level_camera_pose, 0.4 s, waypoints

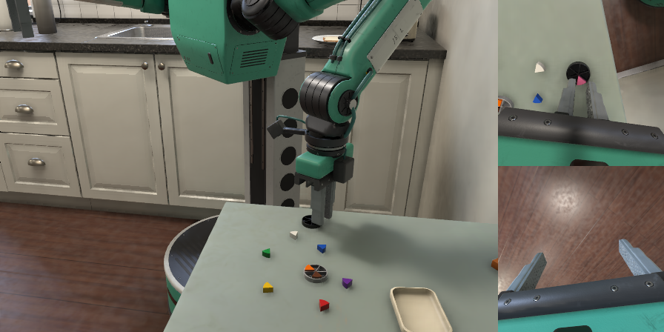R -484 117 975, 0 100 0, 57 0 -83, 110. L 123 396 665, 0 100 -1, 64 0 77, 17. Camera 418, 0 41 91, 100 1 0
R379529494500600500557500417110 L531599416500600499564500577017

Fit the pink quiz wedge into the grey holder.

L531599416500600499564500577014
